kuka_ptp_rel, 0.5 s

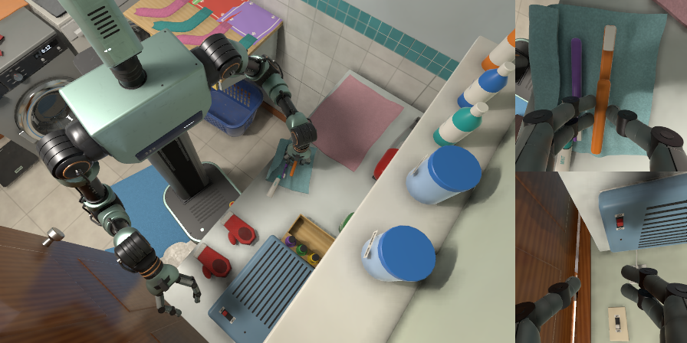R joints -4 12 137 7 -83 -81, 510 -259 1094, 77 0 -64, 0 100 0, 45, tips 0 -32 145, 12 31 146, -12 30 146. L joints -15 40 120 38 -98 -128, 341 360 911, 0 0 -100, 84 54 0, 10, tips 0 13 144, 12 -13 146, -12 -14 146. Torso joints 821. Base. Camera 611 -73 2033, -28 24 -93, 64 77 0

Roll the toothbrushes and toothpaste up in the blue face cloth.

R: GRIP(45.4)
L: PTP_REL {A1 -0.11, A2 -2.04, A3 -1.64, A4 -2.02, A5 0.76, A6 -2.32}
L: GRIP(0.0)
